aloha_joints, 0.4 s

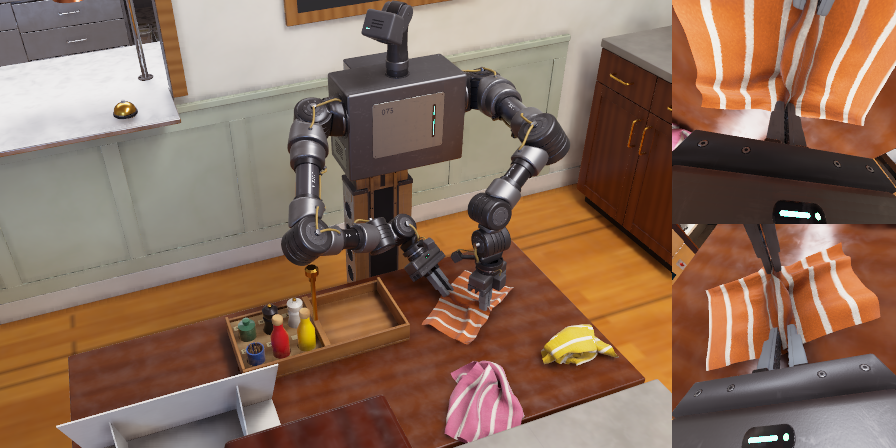R joints 67 23 -118 124 8 -73 -91, 448 -17 25, 66 40 -64, 52 -86 0, 11. L joints 97 -1 -124 79 -58 12 23, 549 43 38, 1 0 -100, -51 86 0, 3. Torso joints 765. Base. Camera 1743 -709 1272, -78 24 -57, 32 95 -4
[1.688, -0.020, -2.159, 1.384, -1.006, 0.212, 0.396, 0.02, 1.168, 0.402, -2.066, 2.162, 0.133, -1.272, -1.588, 0.10, 0.765, 0.000, 0.000, 0.000]

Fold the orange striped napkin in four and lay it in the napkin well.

[1.691, -0.020, -2.157, 1.385, -1.008, 0.215, 0.396, 0.03, 1.165, 0.403, -2.061, 2.162, 0.127, -1.277, -1.584, 0.09, 0.765, 0.000, 0.000, 0.000]
